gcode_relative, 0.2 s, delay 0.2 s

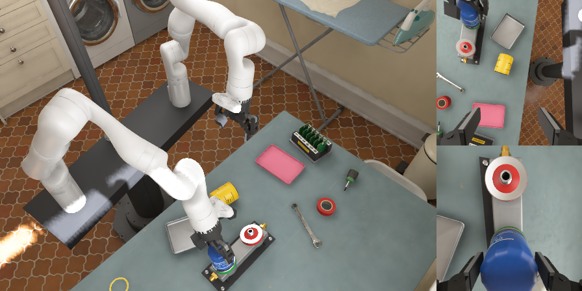R 687 -219 927, 34 -6 -94, 92 -20 34, 78. L 540 77 1094, 1 -16 -99, -100 3 -1, 85. Camera 943 -514 1960, -38 47 -80, 81 58 -4

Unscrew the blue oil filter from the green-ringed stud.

T1 G91 G1 X-0.1 Y0.0 Z0.0 A4.4 B-0.5 C-12.4 S78.2
